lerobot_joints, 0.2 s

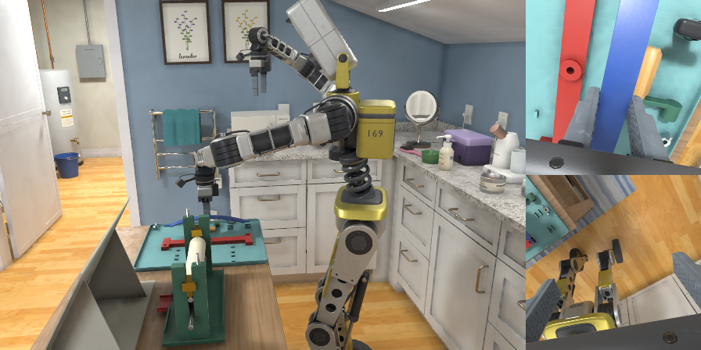R joints 125 50 -87 98 -62 115 -125, 381 -238 482, 0 0 -100, 0 -100 0, 110. L joints 77 25 -98 80 -100 75 -103, 486 113 84, 0 0 -100, 34 -94 0, 28. Torso joints 466. Base. Camera -62 1388 635, 25 -93 -28, -97 -25 -2
{"right_j1.pos": 124.8, "right_j2.pos": 50.1, "right_j3.pos": -86.8, "right_j4.pos": 97.9, "right_j5.pos": -61.7, "right_j6.pos": 115.3, "right_j7.pos": -125.0, "right_grip.pos": 100, "left_j1.pos": 76.7, "left_j2.pos": 25.4, "left_j3.pos": -98.3, "left_j4.pos": 80.1, "left_j5.pos": -99.7, "left_j6.pos": 74.6, "left_j7.pos": -103.3, "left_grip.pos": 25, "t1.pos": 466.4, "forward.pos": 0.0, "left.pos": 0.0, "turn_left.pos": 0.0}

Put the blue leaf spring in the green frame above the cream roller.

{"right_j1.pos": 124.8, "right_j2.pos": 50.1, "right_j3.pos": -86.8, "right_j4.pos": 98.0, "right_j5.pos": -61.7, "right_j6.pos": 115.3, "right_j7.pos": -125.0, "right_grip.pos": 100, "left_j1.pos": 77.0, "left_j2.pos": 25.9, "left_j3.pos": -98.2, "left_j4.pos": 80.6, "left_j5.pos": -99.6, "left_j6.pos": 74.8, "left_j7.pos": -102.8, "left_grip.pos": 0, "t1.pos": 466.6, "forward.pos": -0.1, "left.pos": 0.0, "turn_left.pos": 0.0}
